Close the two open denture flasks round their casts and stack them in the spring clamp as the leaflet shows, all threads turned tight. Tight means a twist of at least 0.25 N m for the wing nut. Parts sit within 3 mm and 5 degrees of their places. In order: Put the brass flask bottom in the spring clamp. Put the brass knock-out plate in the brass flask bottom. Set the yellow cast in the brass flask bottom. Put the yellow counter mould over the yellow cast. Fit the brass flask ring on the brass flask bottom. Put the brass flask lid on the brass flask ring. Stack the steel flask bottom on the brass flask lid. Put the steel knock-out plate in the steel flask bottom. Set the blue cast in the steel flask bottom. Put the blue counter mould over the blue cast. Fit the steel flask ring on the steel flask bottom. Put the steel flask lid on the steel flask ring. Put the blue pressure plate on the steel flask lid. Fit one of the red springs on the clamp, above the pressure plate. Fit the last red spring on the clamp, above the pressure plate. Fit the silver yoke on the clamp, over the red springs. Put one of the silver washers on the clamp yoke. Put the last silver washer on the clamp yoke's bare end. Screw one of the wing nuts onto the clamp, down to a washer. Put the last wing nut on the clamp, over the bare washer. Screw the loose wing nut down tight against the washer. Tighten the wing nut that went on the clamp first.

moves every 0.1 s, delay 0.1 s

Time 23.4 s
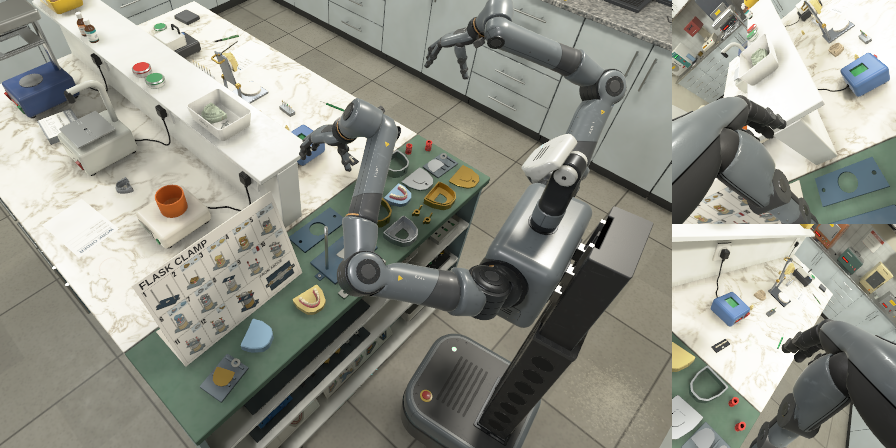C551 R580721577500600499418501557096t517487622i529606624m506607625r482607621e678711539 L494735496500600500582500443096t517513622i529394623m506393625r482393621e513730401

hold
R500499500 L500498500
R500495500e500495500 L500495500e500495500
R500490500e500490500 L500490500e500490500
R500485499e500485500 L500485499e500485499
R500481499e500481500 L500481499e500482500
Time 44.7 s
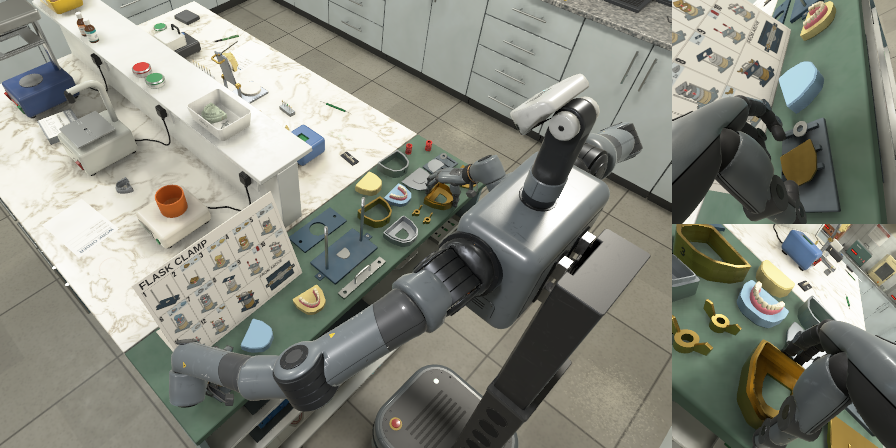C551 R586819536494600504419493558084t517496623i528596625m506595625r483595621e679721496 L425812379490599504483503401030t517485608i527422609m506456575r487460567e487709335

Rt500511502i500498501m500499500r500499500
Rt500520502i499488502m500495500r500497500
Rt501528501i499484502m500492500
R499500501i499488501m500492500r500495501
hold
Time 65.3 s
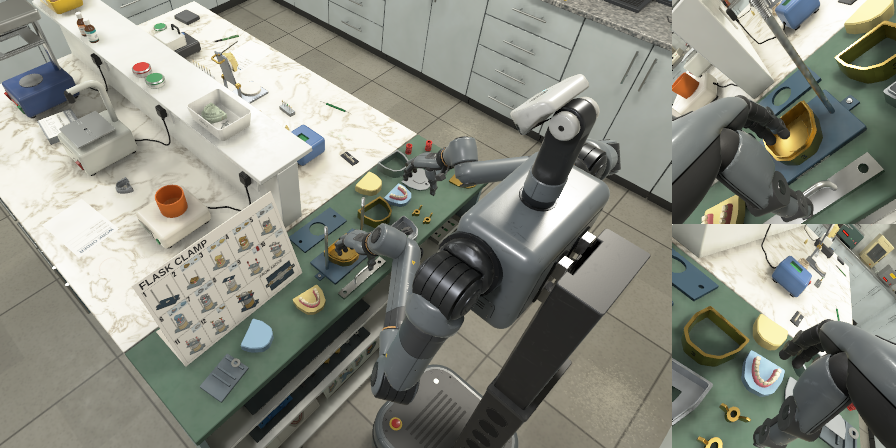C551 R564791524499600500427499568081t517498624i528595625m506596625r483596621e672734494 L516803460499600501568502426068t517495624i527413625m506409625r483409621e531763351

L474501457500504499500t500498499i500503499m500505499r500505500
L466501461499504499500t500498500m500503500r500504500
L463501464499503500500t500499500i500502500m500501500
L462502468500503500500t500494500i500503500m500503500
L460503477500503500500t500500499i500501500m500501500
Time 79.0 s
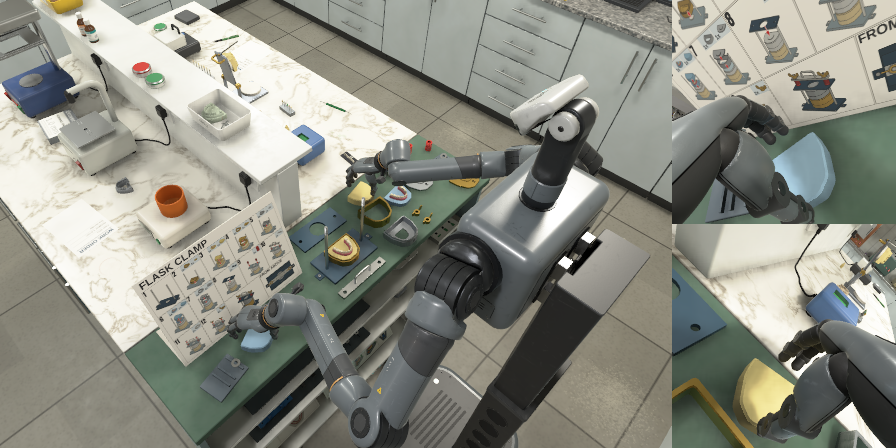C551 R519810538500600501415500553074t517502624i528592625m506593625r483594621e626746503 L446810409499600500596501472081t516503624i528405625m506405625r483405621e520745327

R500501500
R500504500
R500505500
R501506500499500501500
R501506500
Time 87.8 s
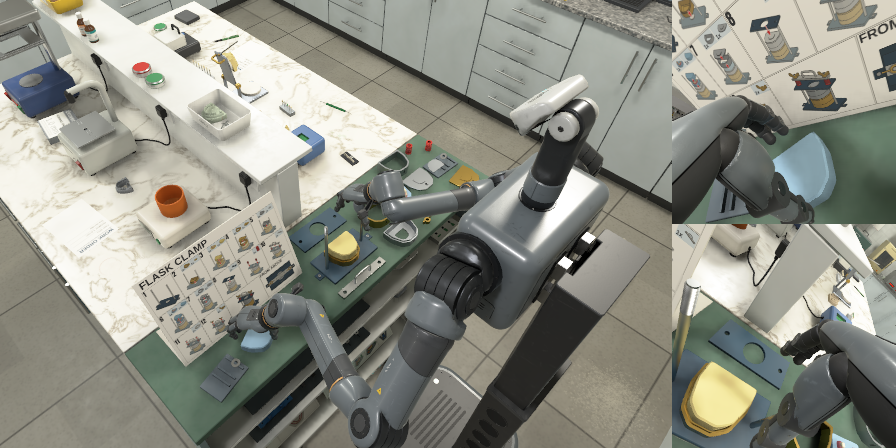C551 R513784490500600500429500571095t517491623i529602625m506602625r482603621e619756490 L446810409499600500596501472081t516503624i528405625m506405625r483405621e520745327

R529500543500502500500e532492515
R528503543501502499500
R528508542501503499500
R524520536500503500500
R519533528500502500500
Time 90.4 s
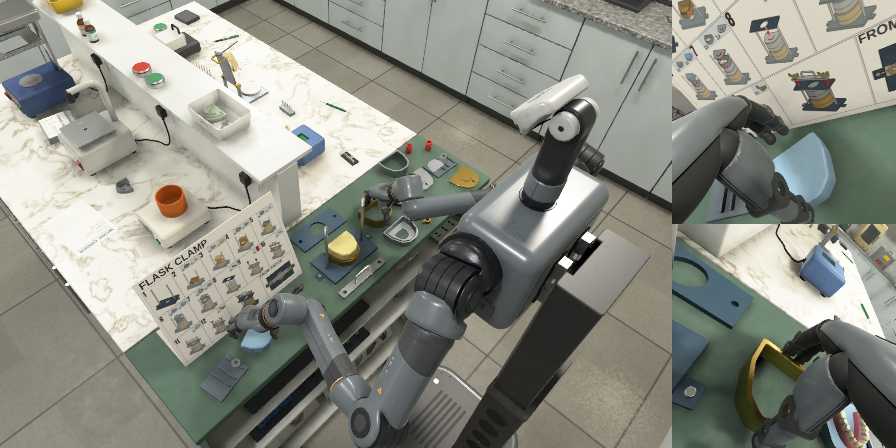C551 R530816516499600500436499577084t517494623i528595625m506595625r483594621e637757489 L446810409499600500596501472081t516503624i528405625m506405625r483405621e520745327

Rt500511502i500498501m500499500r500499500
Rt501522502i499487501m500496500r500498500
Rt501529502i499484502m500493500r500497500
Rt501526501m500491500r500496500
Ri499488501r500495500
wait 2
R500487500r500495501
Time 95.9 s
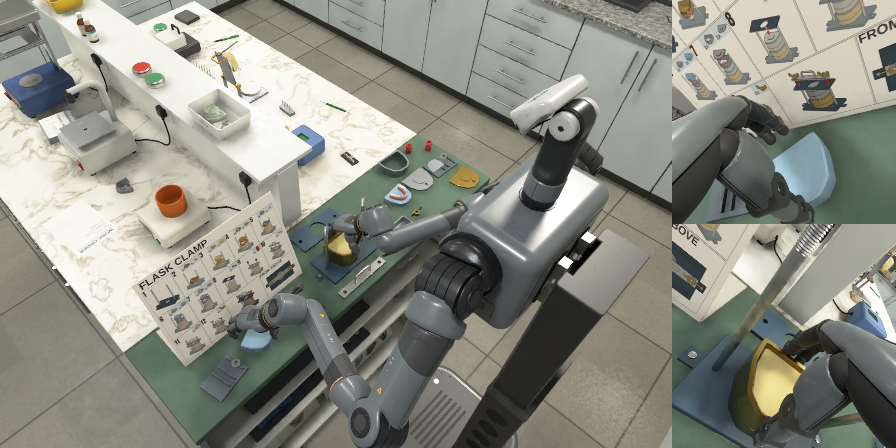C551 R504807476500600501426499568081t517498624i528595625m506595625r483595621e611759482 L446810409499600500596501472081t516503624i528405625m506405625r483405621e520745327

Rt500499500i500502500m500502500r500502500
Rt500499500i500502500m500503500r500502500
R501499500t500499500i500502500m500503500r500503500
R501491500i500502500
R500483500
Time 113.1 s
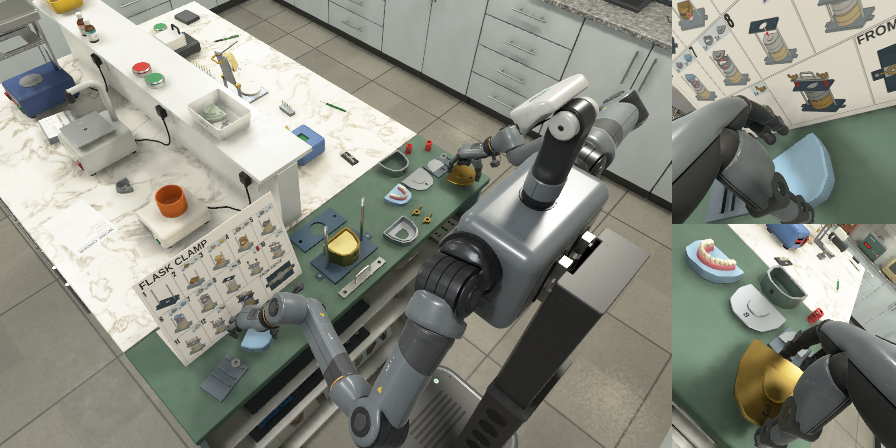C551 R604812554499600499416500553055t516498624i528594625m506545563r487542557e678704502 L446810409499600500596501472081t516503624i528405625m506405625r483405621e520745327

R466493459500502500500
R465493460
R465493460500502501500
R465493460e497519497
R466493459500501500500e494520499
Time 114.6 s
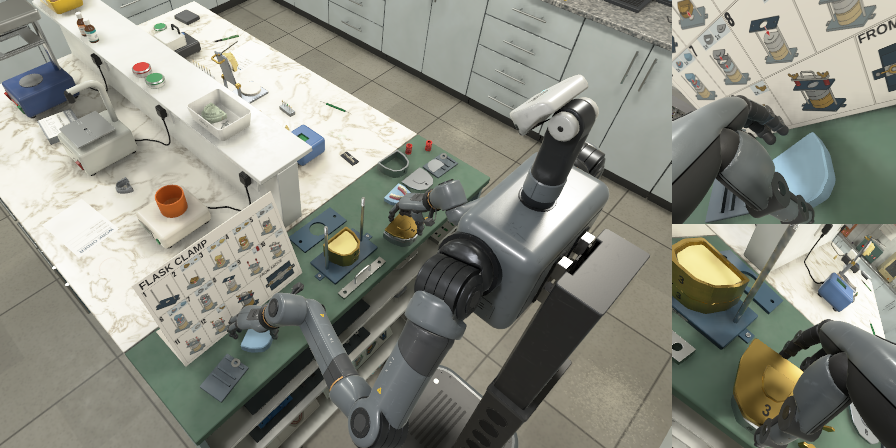C551 R548803490499600500421499562055t516498624i528594625m506545563r487542557e657747493 L446810409499600500596501472081t516503624i528405625m506405625r483405621e520745327

R466493460500502500500e459528486
R465493460500502500500e457524484
R464493461500502500500e455521483
R461493467500503501500e453517483
R457494479e451512486
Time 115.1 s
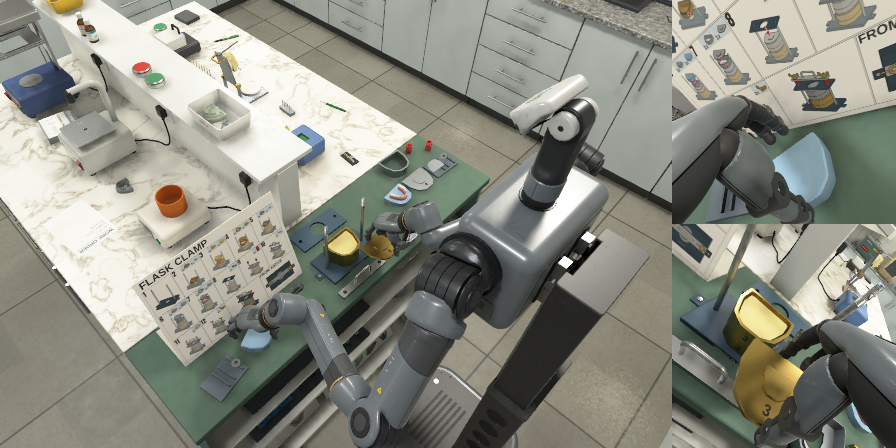C551 R529800469499600501424499565055t516498624i528594625m506545563r487542557e634760484 L446810409499600500596501472081t516503624i528405625m506405625r483405621e520745327

R455495494499501500500e453504492
R458496514499501500500e461498500
R465497525e470494505
R474498525500501501500e479494506
R484497518500501501500e486495505
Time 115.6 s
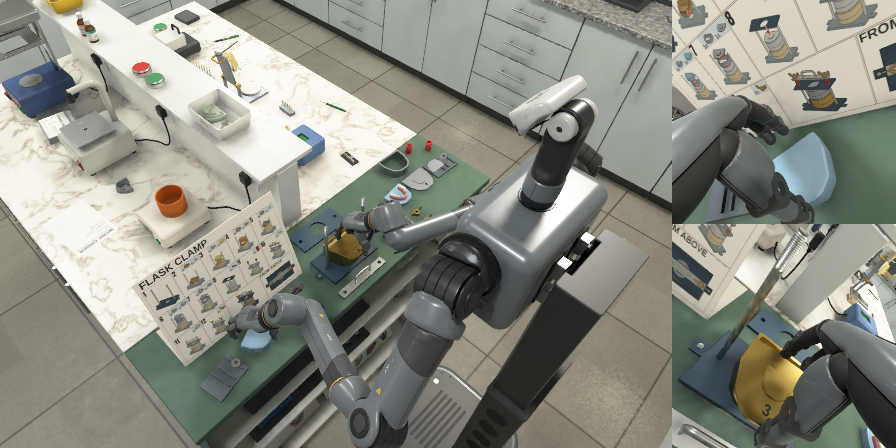C551 R508800475500600500425500566055t516498624i528594625m506545563r487542557e614759484 L446810409499600500596501472081t516503624i528405625m506405625r483405621e520745327

R493497509e494497503
hold
hold
hold
hold
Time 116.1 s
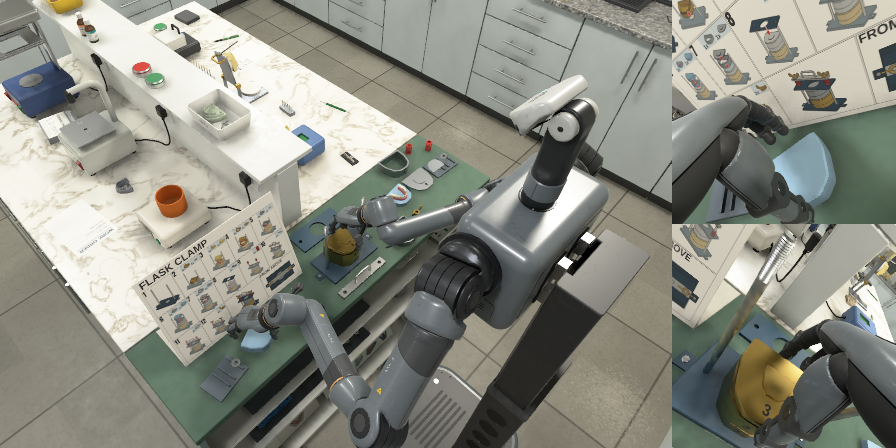C551 R506799477499600501426499567055t516498624i528594625m506545563r487542557e613759484 L446810409499600500596501472081t516503624i528405625m506405625r483405621e520745327

hold
R500500501500501500500
R500502502501502500500
R499502502
R499503501
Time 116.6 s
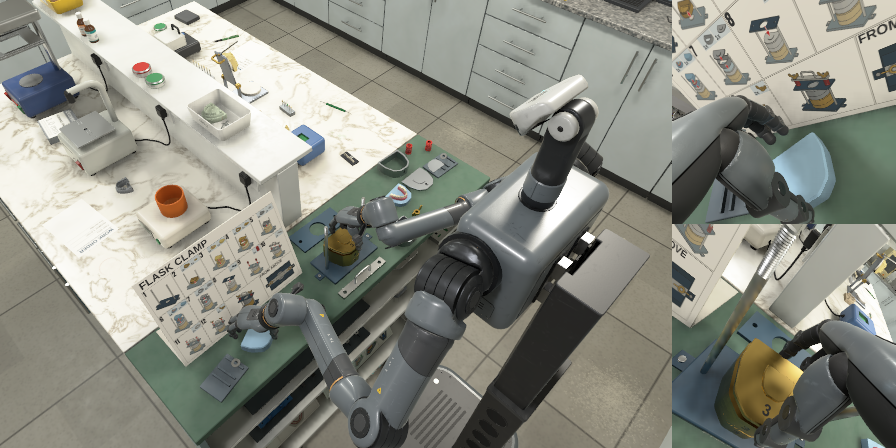C551 R506801478500600501427499568055t516498624i528594625m506545563r487542557e612759484 L446810409499600500596501472081t516503624i528405625m506405625r483405621e520745327

R500503501
R501503500
R501502500
R501502500
R500502500500501500500
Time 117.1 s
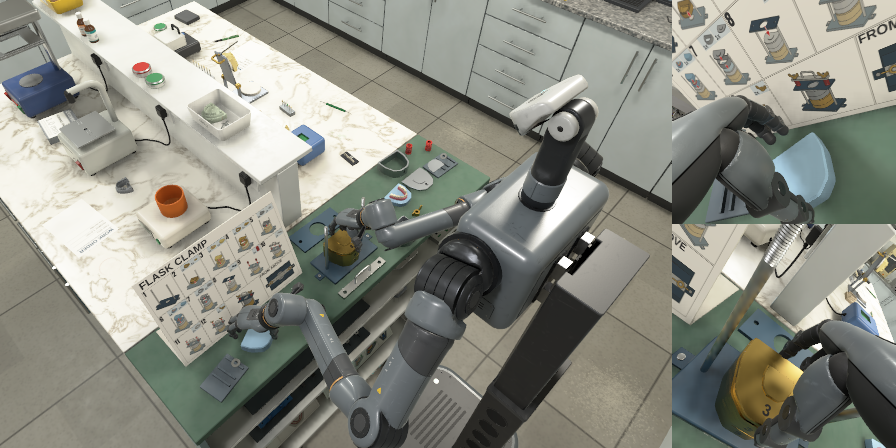C551 R505803478499600501427499568055t516498624i528594625m506545563r487542557e612759484 L446810409499600500596501472081t516503624i528405625m506405625r483405621e520745327

R500502500
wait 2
R501503501t503517501i498483500r500501500
Rt501505501i500495501r500501500
Rt500499500i500501500r500499500
Rt500499500i500501500r500499500
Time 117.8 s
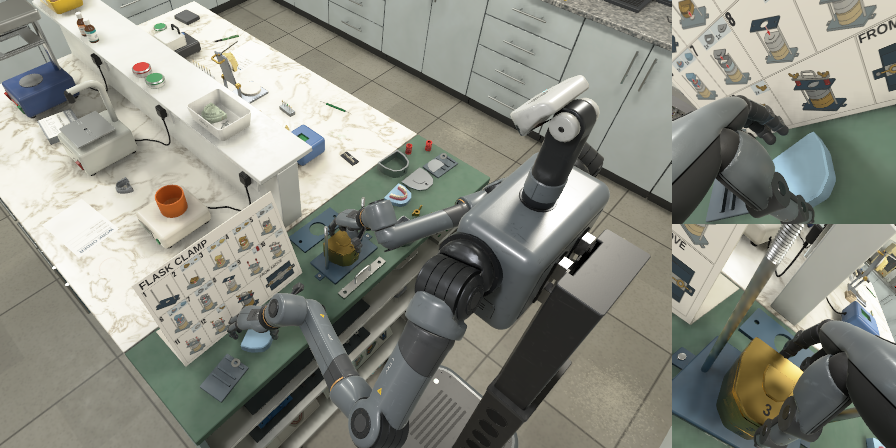C551 R505804478499600501427499568057t516497624i528595625m506545563r486543557e612759483 L446810409499600500596501472081t516503624i528405625m506405625r483405621e520745327

Rt500499500i500502500
R500500500t500498500i500502500
R500492500t500498500i500503500
R500484500t500498500
R500481500m500499504r500499504
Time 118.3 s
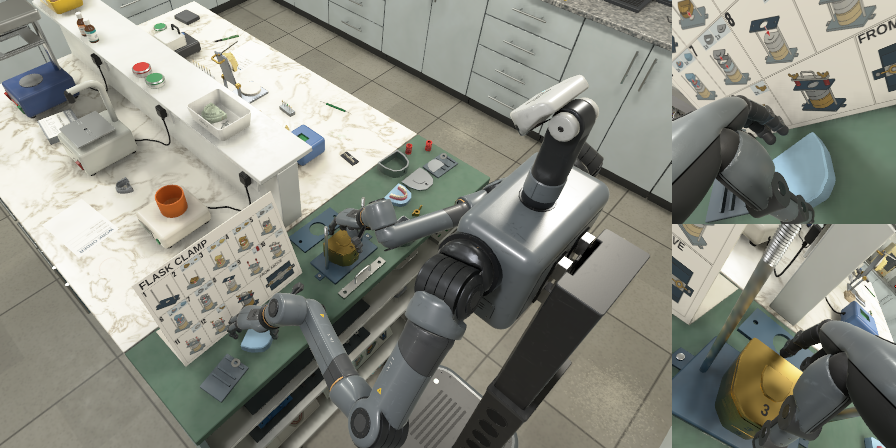C551 R505801478499600501427499569062t516493623i528599625m506545563r487542557e612759483 L446810409499600500596501472081t516503624i528405625m506405625r483405621e520745327

R500483500m500500506r500499505
R500490500t501500500m500501507r500499507
Rm500500506r500500506
Rm500500505
Rm500499504r500500503
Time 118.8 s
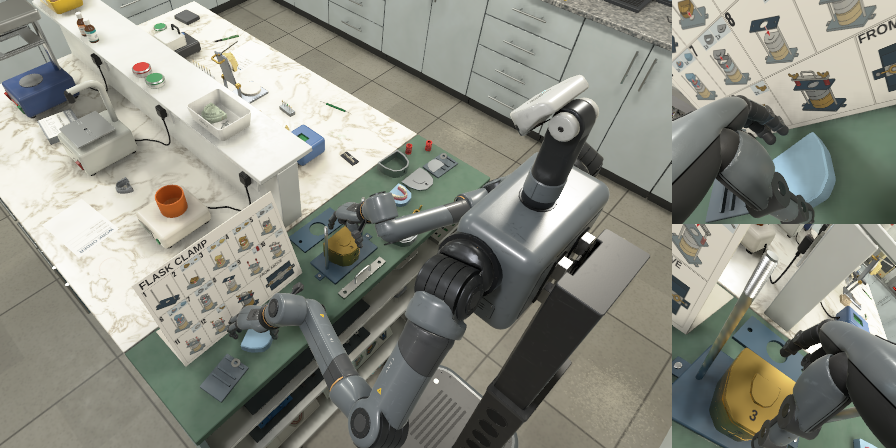C551 R505796478500600501427499569062t517493623i528599625m506544572r487541565e612759484 L446810409499600500596501472081t516503624i528405625m506405625r483405621e520745327

Ri500501500
Rt500499500m500499506r500499502
Rt500497499i500503499m500503521r500498513
Rt500496499i500505499m500524542r500508537
Rt500495499i501505499m500555544r497544552
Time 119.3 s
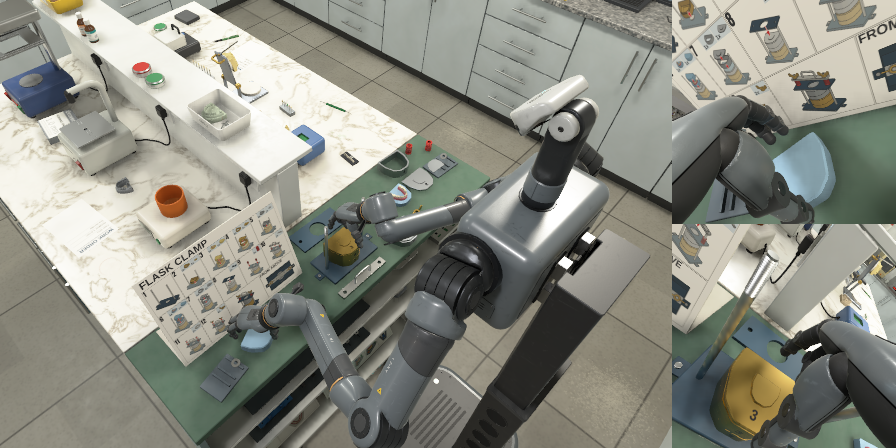C551 R505796478500600501427499569068t517491623i529603624m506547596r487538581e612759484 L446810409499600500596501472081t516503624i528405625m506405625r483405621e520745327

Rm500554529r495562542
Ri500501500m500541509r496553518
Rm500519500r497531501
Rr499514498
R502500498t500503501i500497501m500499500r500503499
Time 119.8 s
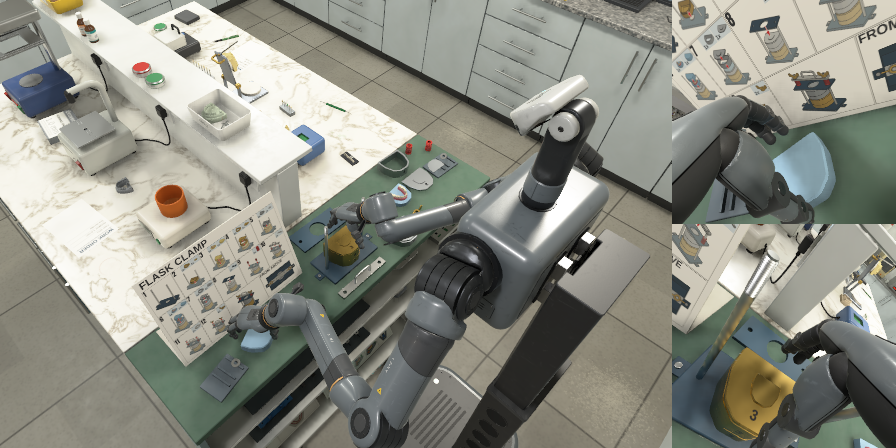C551 R505796478500600501427499569096t517487622i529605624m506606625r482604622e612759484 L446810409499600500596501472081t516503624i528405625m506405625r483405621e520745327

R510500490t500504501
R521500481e514504498
R531499472
R538501468500499499500
R544504478
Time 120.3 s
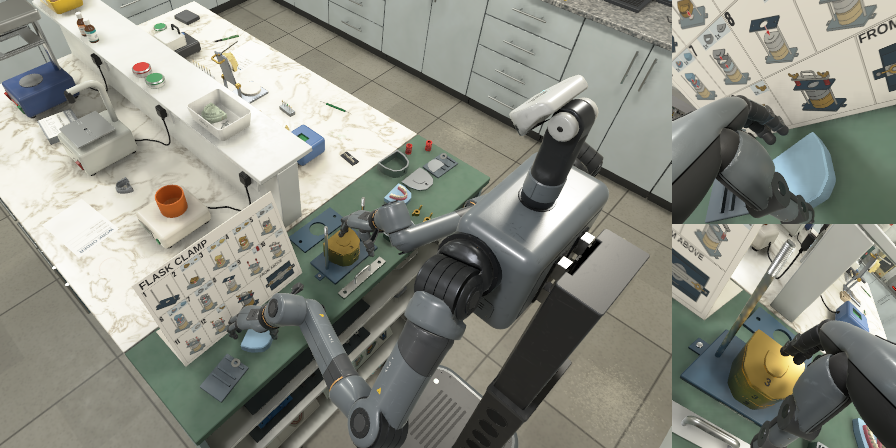C551 R518796467500600501427499568094t517491623i529601625m506603625r482602621e621762481 L446810409499600500596501472081t516503624i528405625m506405625r483405621e520745327

R547508495e544499503
R542512517e546491512
R535515533e544486517
R530515543e541482518
R528514545499499500500e537480517
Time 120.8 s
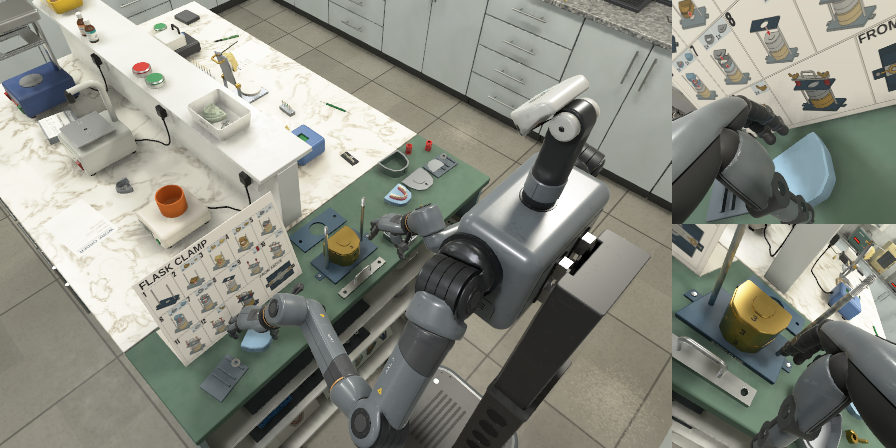C551 R539803477500600501427499568094t517491623i529601625m506603625r482602621e644757487 L446810409499600500596501472081t516503624i528405625m506405625r483405621e520745327

R526514544e533479515
R524513541e528480512
R520510534e521483509
R515508525e514487506
R508504514
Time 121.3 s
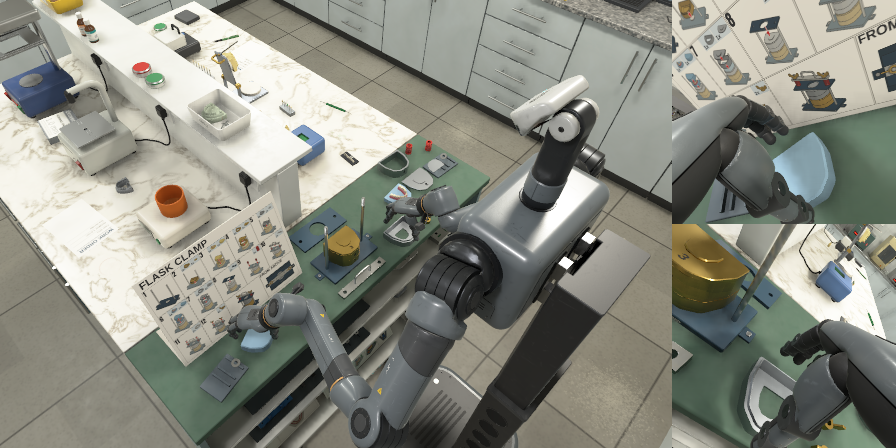C551 R550809496500600500426500567094t517491623i529601625m506603625r482602621e658747493 L446810409499600500596501472081t516503624i528405625m506405625r483405621e520745327

hold
hold
hold
hold
R500509499
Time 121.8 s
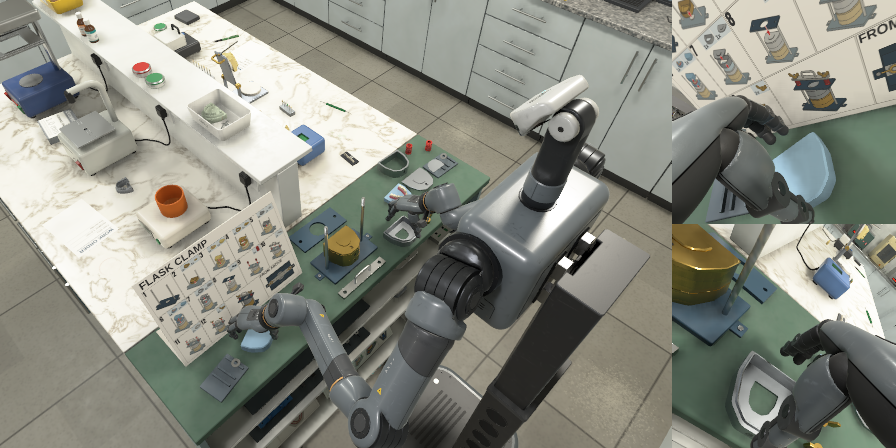C551 R551809498500600500426500568094t517491623i529601625m506603625r482602621e658746493 L446810409499600500596501472081t516503624i528405625m506405625r483405621e520745327

R499518498
R500521498500501500500
R500518500
R500511500
hold
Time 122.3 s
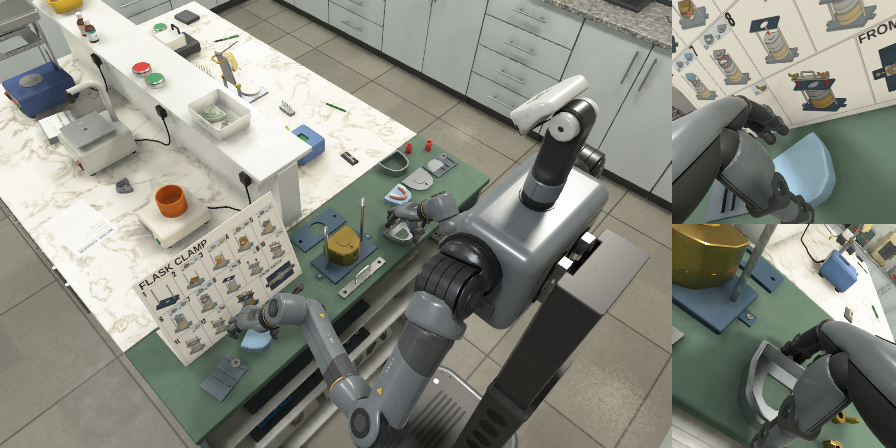C551 R550818497500600500427500568094t517491623i529601625m506603625r482602621e657749490 L446810409499600500596501472081t516503624i528405625m506405625r483405621e520745327

hold
Rt500505501i500499500m500498500r500498500
Rt500508501i499493500m500493500r501493500
Rm500489500r501489500
Rt500502500i500503499
Rt500509502i500502501m500502500r500501500
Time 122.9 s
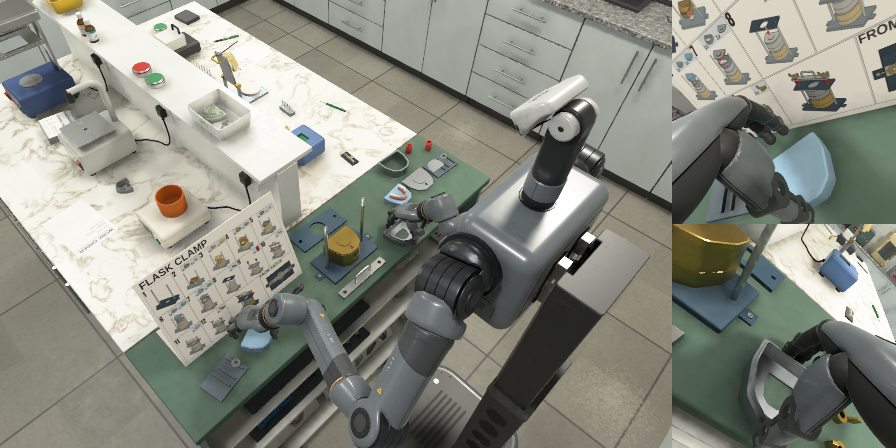C551 R550818497500600500427500568083t517496624i528596625m506596625r483595621e657749490 L446810409499600500596501472081t516503624i528405625m506405625r483405621e520745327

Rt500520502i500495502m500501500r500501500
Rt501529501i499487503m500498500r500499500
Rt501525501m500495500
Rt501525500i499487502m500494500r500496500
hold
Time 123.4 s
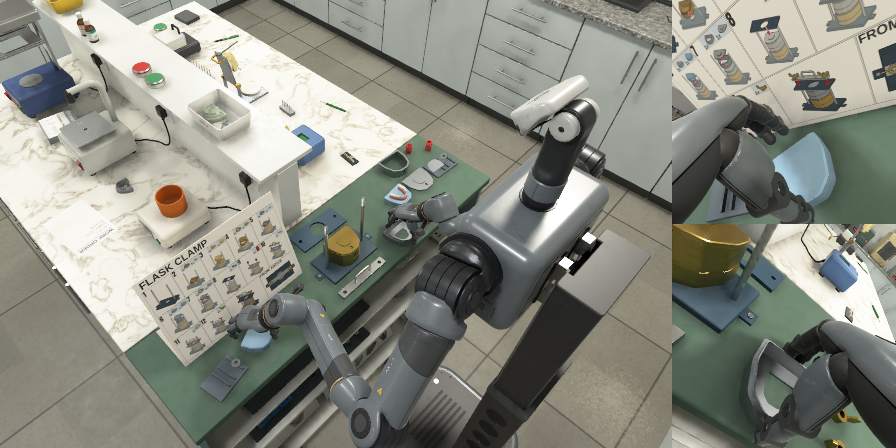C551 R551818497500600500427500568082t516499624i528598626m506597625r483596621e657749490 L446810409499600500596501472081t516503624i528405625m506405625r483405621e520745327

Rr500496500
Rm500494500r500495501
hold
R500493500
R499480499
R493470492e497496507
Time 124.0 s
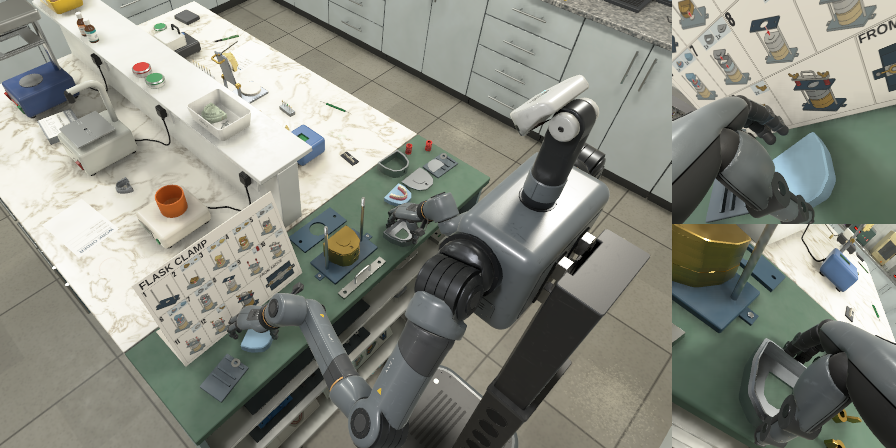C551 R551817497500600500427500568081t516500624i528597626m506597625r483596621e657749491 L446810409499600500596501472081t516503624i528405625m506405625r483405621e520745327

R483466480
R475469469
R471472463
R470473462
R471473463e461516491
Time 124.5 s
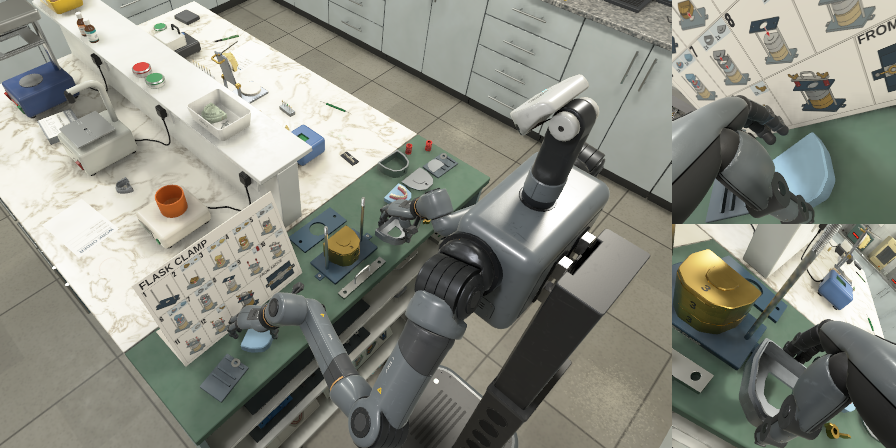C551 R540801484500600500427500568081t516500624i528597626m506597625r483596621e645755489 L446810409499600500596501472081t516503624i528405625m506405625r483405621e520745327

R470474464e458513491
R469475464e455512489
R464479471e453508488
R458486483e452503490
R456497500e459498496
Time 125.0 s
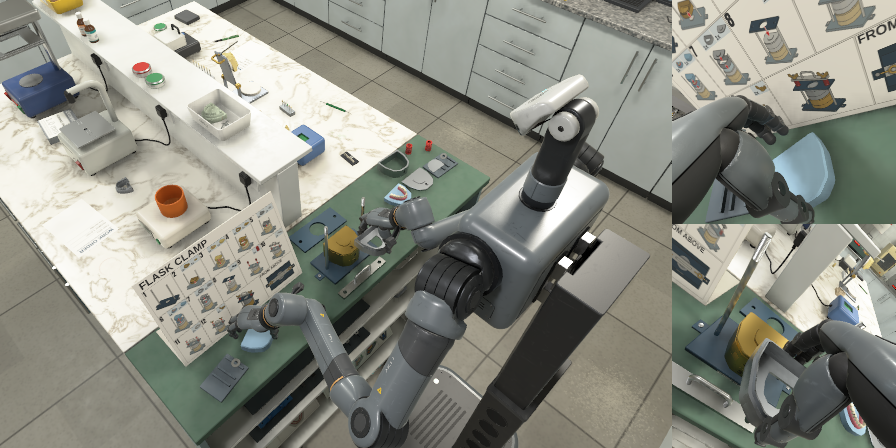C551 R522789466500600501427500568081t516500624i528597626m506597625r483596621e620760483 L446810409499600500596501472081t516503624i528405625m506405625r483405621e520745327

R461508518e471495502
R470513527e481494505
R479511524e488494505
R487507516e493496504
hold
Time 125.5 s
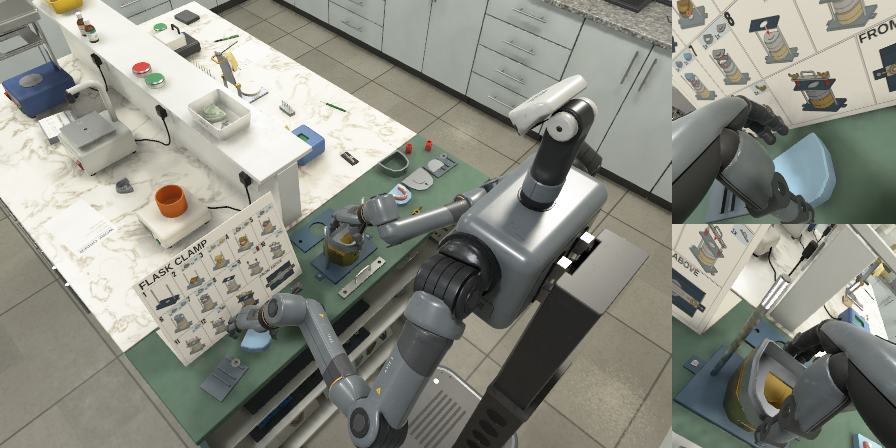C551 R505794475501600501427500568081t516500624i528597626m506597625r483596621e609758485 L446810409499600500596501472081t516503624i528405625m506405625r483405621e520745327

hold
hold
hold
Rt502524500i500490501r500496500
hold
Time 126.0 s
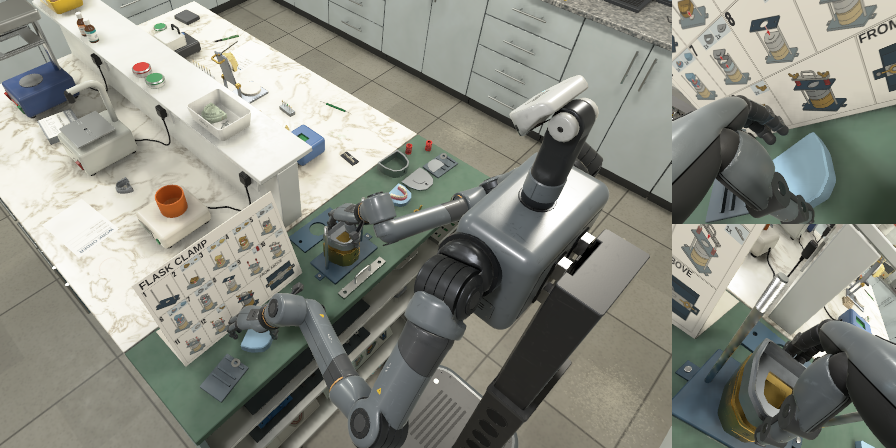C551 R504795476500600501427500568081t516500624i528597626m506597625r483596621e609758485 L446810409499600500596501472081t516503624i528405625m506405625r483405621e520745327

R500500500501500500500
R500503499
R500504499501500499500
R500504500
R500503500
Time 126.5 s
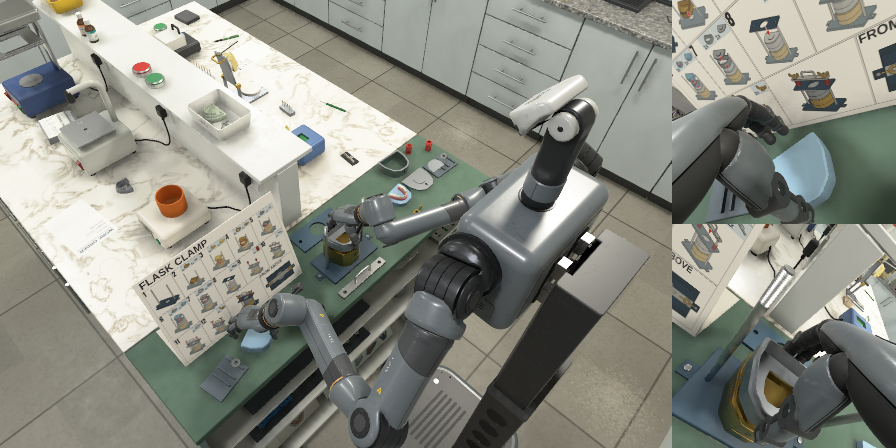C551 R504797476501600502427500568080t517500624i528597625m506597625r483597621e609758484 L446810409499600500596501472081t516503624i528405625m506405625r483405621e520745327

R500503500
R501503500
R501503500
R500503500
Rt500523500i500490502r500495501
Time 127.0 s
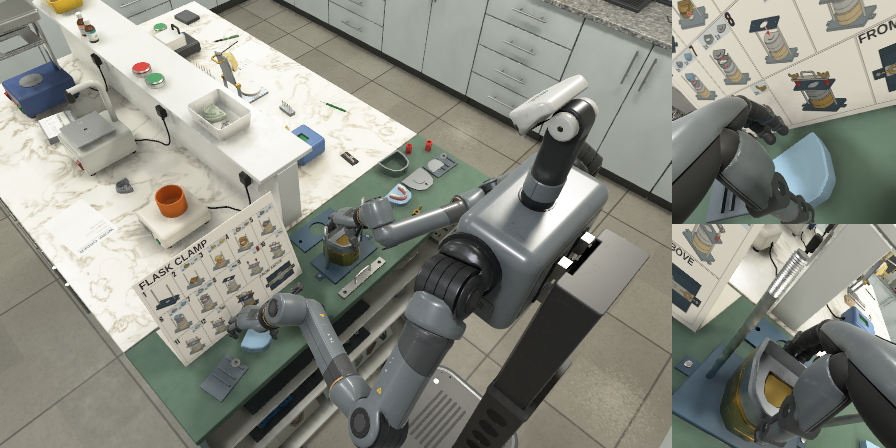C551 R504799476501600502427500568080t517500624i528597625m506597625r483597621e609758484 L446810409499600500596501472081t516503624i528405625m506405625r483405621e520745327

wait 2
R500503500t500516501i500492502m500495501r500496500
Rt500505500i500498500m500499500r500499500
Rt500499500i500501500m500501500r500501500
Rt500499500i500501500m500502500r500502500
R501503500t500499501i500502500m500502500r500502500
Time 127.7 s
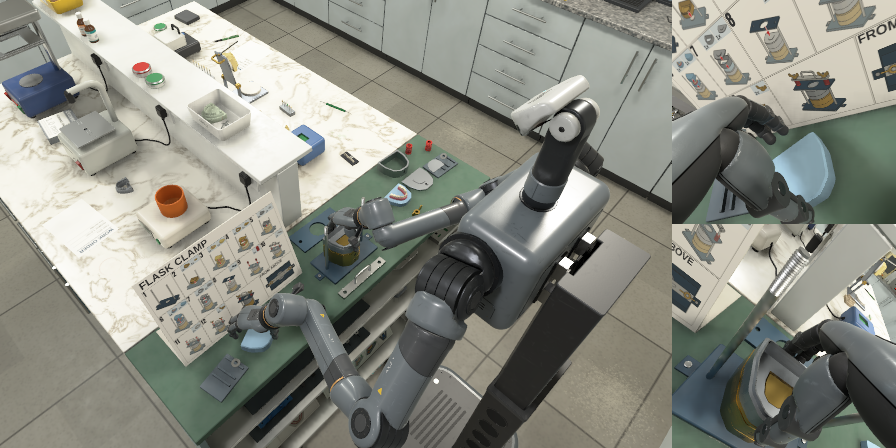C551 R504799476501600502427499568084t517498624i528599625m506598625r483598621e609758484 L446810409499600500596501472081t516503624i528405625m506405625r483405621e520745327

R501500500t500499501i500501500m500503500r500503500
R501491500t501498501i500501500r500503500
R501482500i500499500
R500478500m500501500
R500481500t500497499m500501500r500501500
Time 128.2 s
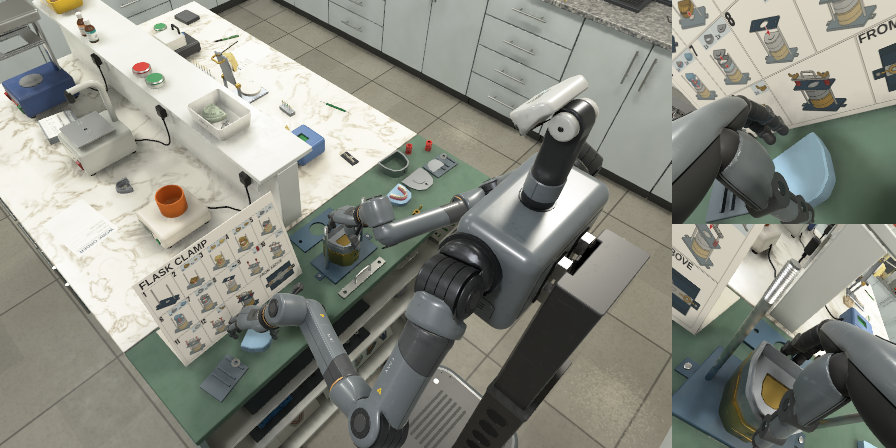C551 R504795476501600502427499568089t517496624i528600625m506601625r483601621e609758484 L446810409499600500596501472081t516503624i528405625m506405625r483405621e520745327

R500489499
R500496499
R500499500t500498500
hold
Rt500499500
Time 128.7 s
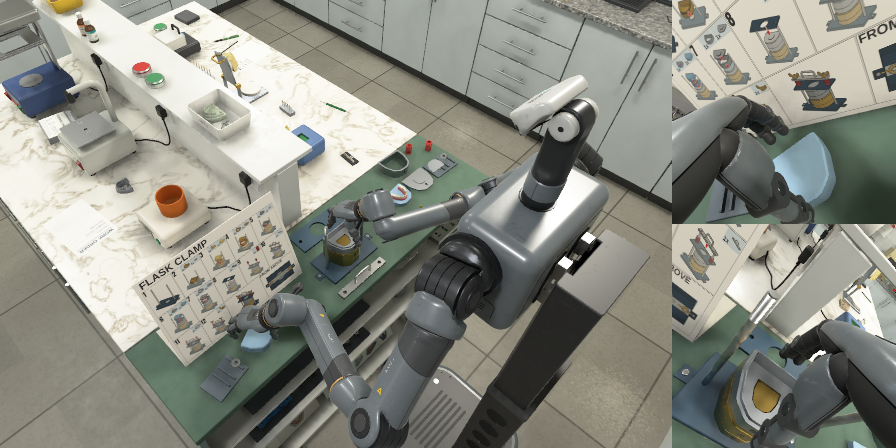C551 R504791476501600502427499568091t517492623i528597626m506602625r482602621e608757484 L446810409499600500596501472081t516503624i528405625m506405625r483405621e520745327

Rm500494500r500499500
Rt500498499i501506498m500472494r502481499
Rt500496499i501507498m500449473r504451484
Rt500496499i501508498m500452457r504443460
Rt500497499m500471461r503460448
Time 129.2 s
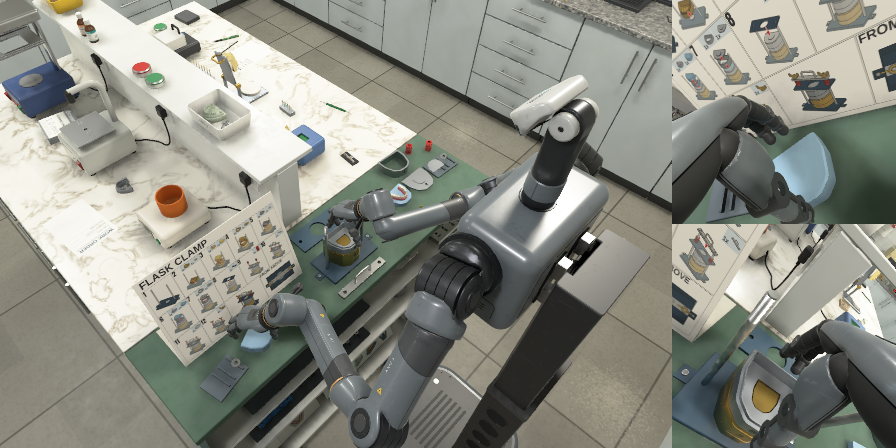C551 R504791476501600502427499568075t517489623i529601625m506562610r485567615e608757484 L446810409499600500596501472081t516503624i528405625m506405625r483405621e520745327

hold
hold
Rm500499494r500500495
hold
Rm500500497
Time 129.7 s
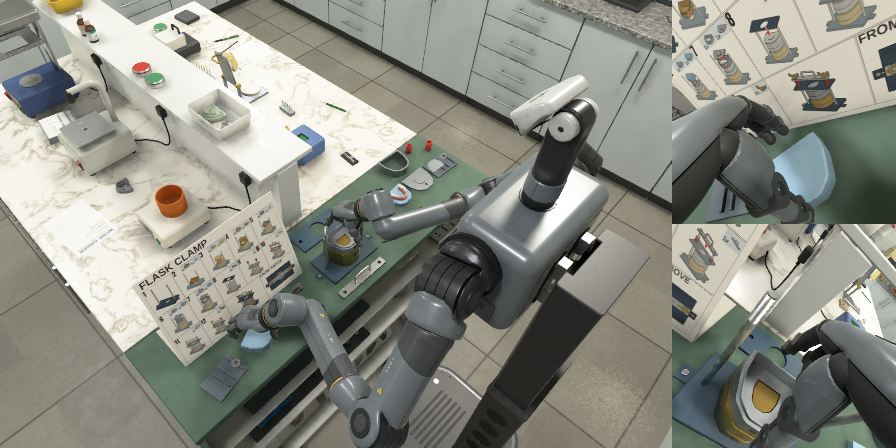C551 R504791476501600502427499568070t517487622i529603624m506544577r487540567e608757484 L446810409499600500596501472081t516503624i528405625m506405625r483405621e520745327

hold
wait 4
R497498513501501500500t500510502i500497501e498495507
R494496527t500515502i499491501
R492494539501501499500t500517497i499489500
R491494546501502499500t500513494i499490500
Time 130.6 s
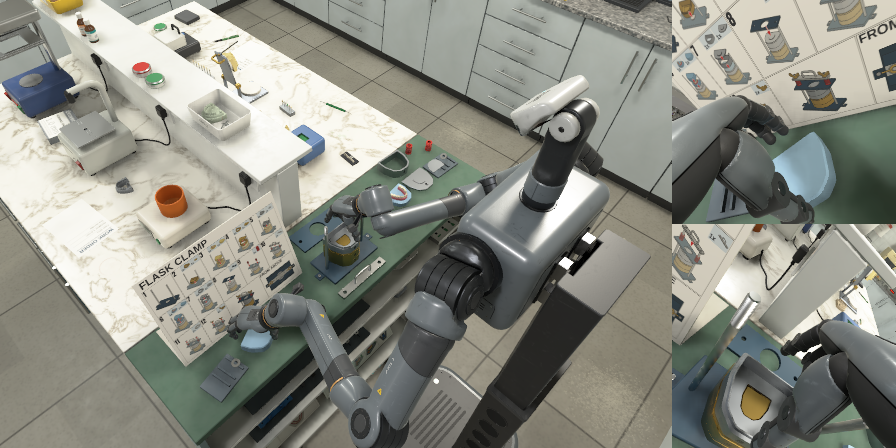C551 R502790483501600503427499569056t517498624i528597626m506544575r487540567e607755488 L446810409499600500596501472081t516503624i528405625m506405625r483405621e520745327

R493493550502502499500t500511487
R498495551t500507489i500494493
R508498549501501499500t500503493i500491487e509490518
R517502547502502499500t500503495i499490484e517492517
R527506542502503499500t500507498i499494501m500500499r500500499e524496513
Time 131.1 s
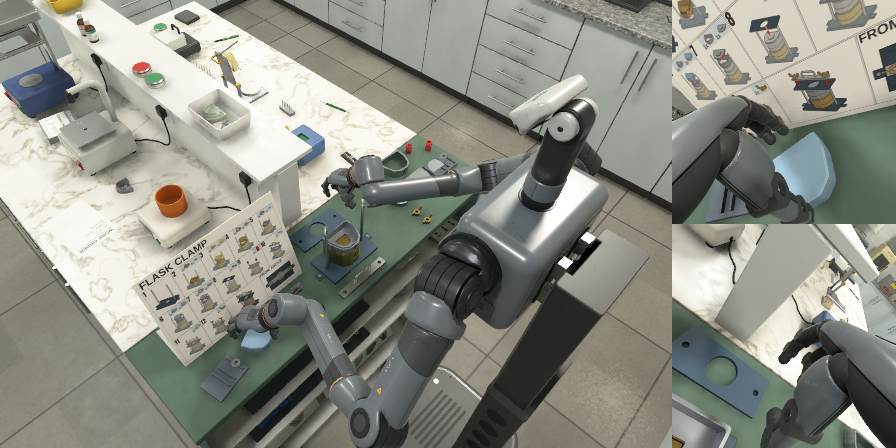C551 R502788510504600505429499571034t517512610i527582617m506544575r487540567e609749497 L446810409499600500596501472081t516503624i528405625m506405625r483405621e520745327

R535510536502503498500t500502498i500501500m500499500r500499500
R538511532502502498500t500502500i500497498m500500499r500500499
R540512530502502499500t500508499i499488491m500500498r500500498
R541513529502502499500t500498500i500500496m500501500r500501500
R541513529502502499500i500503498m500500501r500500501e535495505
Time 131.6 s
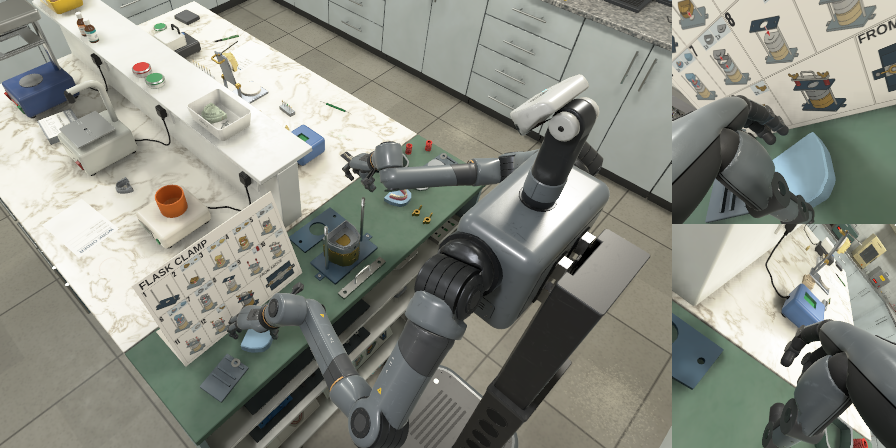C551 R521794528507599508432498574022t517520608i526572610m506544574r487540565e627749500 L446810409499600500596501472081t516503624i528405625m506405625r483405621e520745327

R540512529502502499500e533493505
R540512530502502498500e531492503
R540512529501502498500e530492501
R540512529501502499500e529491501
R541513529502502499500
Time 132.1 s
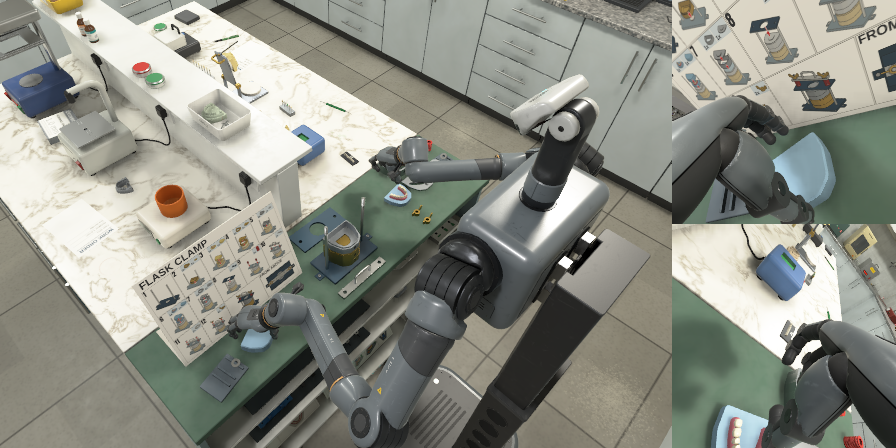C551 R543801545510599511435498576030t517514608i527578609m506544575r487540567e645745502 L446810409499600500596501472081t516503624i528405625m506405625r483405621e520745327

R541513530502502498500
R540513530501502498500
R540512530501502499500
R540512529502502499500
R540512529502502499500e517488500
